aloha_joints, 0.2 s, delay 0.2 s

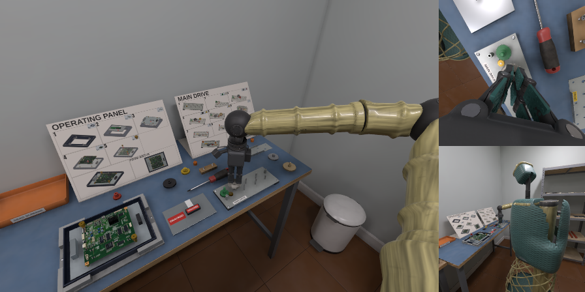R joints 112 60 66 122 97 80 -4, 619 -265 74, 0 0 -100, 89 -45 0, 7. Torso joints 590. Base. Head -20 35. Camera 133 -30 605, 77 -27 -58, -33 -94 0
[1.948, 1.043, 1.159, 2.126, 1.690, 1.404, -0.067, 0.06, 0.590, 0.000, 0.000, 0.000, -0.341, 0.619]

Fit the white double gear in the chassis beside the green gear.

[1.942, 1.042, 1.153, 2.127, 1.680, 1.396, -0.065, 0.00, 0.590, 0.000, 0.000, 0.000, -0.341, 0.619]
